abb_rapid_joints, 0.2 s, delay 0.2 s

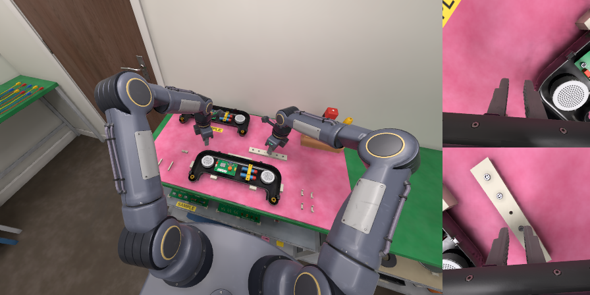R joints 3 61 30 73 -49 64 -22, 577 -72 60, 2 5 -100, 89 -45 0, 20. L joints 7 42 6 88 -31 53 -35, 527 246 77, 0 0 -100, -78 -62 0, 20. Torso joints 530. Base. Camera 46 22 716, 58 17 -80, 29 -96 0
T_ROB_R: MoveAbsJ [3.4,61.0,29.8,72.9,-49.3,63.7,-22.2], vmax, fine, tool0;
T_ROB_R: g_MoveTo 20.0;
T_ROB_L: MoveAbsJ [7.3,41.8,6.0,88.0,-30.7,53.3,-35.2], vmax, fine, tool0;
T_ROB_L: g_MoveTo 20.1;
Set_torso [529.8];
Set_base [0.0,0.0,0.0];

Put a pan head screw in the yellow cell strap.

T_ROB_R: MoveAbsJ [1.6,62.8,28.0,69.5,-49.5,66.4,-20.4], vmax, fine, tool0;
